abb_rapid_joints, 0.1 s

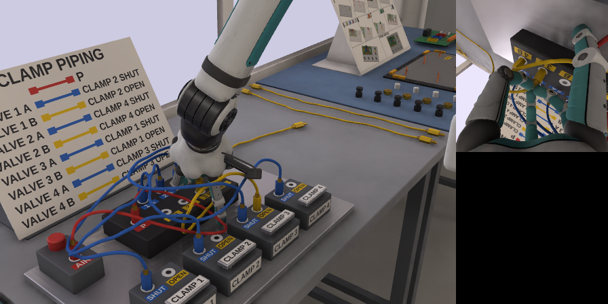R joints -39 49 102 -66 41 45, 587 226 85, 47 -40 -79, 65 76 0, 3, tips 0 -9 132, 94 -31 143, 5 9 132, -7 7 132, -95 -31 142. Torso joints 801. Base. Camera -1 843 558, 57 -69 -45, -77 -64 -1
MoveAbsJ [-38.5,48.9,102.4,-66.2,41.4,45.4], vmax, fine, tool0;
g_MoveTo 2.9;
Set_thumb [0.0,-8.6,132.2];
Set_index [94.1,-30.5,142.6];
Set_middle [4.6,8.8,132.2];
Set_ring [-7.0,6.8,132.5];
Set_little [-95.5,-30.9,141.7];
Set_torso [801.2];
Set_base [0.0,0.0,0.0];

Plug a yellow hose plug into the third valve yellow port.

MoveAbsJ [-38.5,49.0,102.5,-66.2,41.3,45.5], vmax, fine, tool0;
g_MoveTo 17.8;
Set_thumb [0.0,-17.7,132.2];
Set_index [110.1,-35.5,131.6];
Set_middle [10.6,13.8,132.2];
Set_ring [-10.0,14.8,132.4];
Set_little [-111.5,-35.9,130.7];
Set_base [0.1,-0.1,0.0];
